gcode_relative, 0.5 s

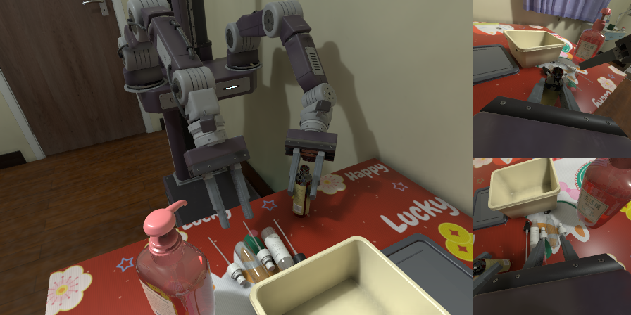R 715 -142 758, 60 2 -80, 3 -100 0, 37. L 700 17 746, 66 -62 -42, -69 -73 0, 34. Camera 1075 -279 1147, -77 31 -55, 41 91 -6

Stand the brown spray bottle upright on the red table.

T1 G91 G1 X-0.2 Y0.0 Z0.0
T2 G91 G1 X0.3 Y-0.3 Z-1.4 A0.0 B0.0 C0.0 S29.5
